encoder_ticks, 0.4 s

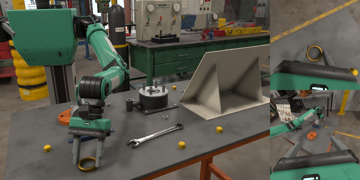R joints 69 48 -39 141 -103 72 34, 445 -83 336, 47 71 -53, 82 -58 -4, 110. L joints 60 20 -35 52 -137 76 -5, 856 279 21, 40 -13 -91, -30 -95 0, 56. Torso joints 652. Base. Camera 1394 374 426, -94 8 -35, 9 100 -2
2828,2596,1599,3654,878,2872,2434,110,2732,2275,1645,2639,488,2910,1995,56,652,0,0,2048

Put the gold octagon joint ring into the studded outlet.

2829,2595,1600,3654,879,2873,2435,110,2759,2287,1664,2690,486,2982,2018,51,652,0,0,2048
